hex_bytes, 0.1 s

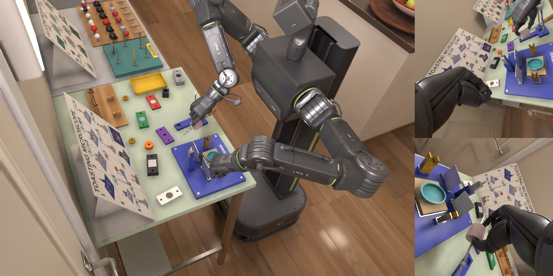R 21 925 861, -30 94 14, -62 -9 -78, 18, tips 13 18 104, 13 60 105, 5 38 53, -9 36 47, -18 35 43. L 95 845 574, 0 100 0, 92 0 -39, 0, tips 12 -35 104, 20 -42 105, 5 -42 105, -8 -35 51, -18 -34 46. Base. Camera 1046, 5 76 64, 100 -6 0

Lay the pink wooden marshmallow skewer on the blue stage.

83F82D7A37BF80871DF7B800800800800800800800800800800800800800800800800800800800800800FFF800800800800800800800800800800800800800800800800800800
